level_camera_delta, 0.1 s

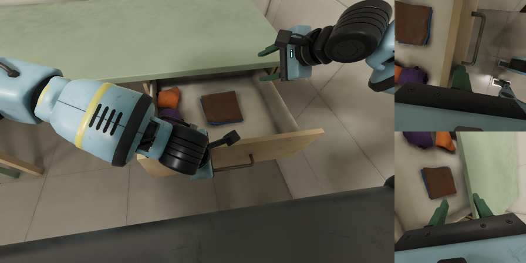R 194 297 409, -37 73 58, -12 -65 75, 58. L 31 443 188, 26 91 32, 13 29 -95, 0. Base. Head -8 58. Camera 1183, 0 85 53, 100 0 0

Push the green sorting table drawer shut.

R500501501500500500500 L495499531507499501500 B500500500 E500500
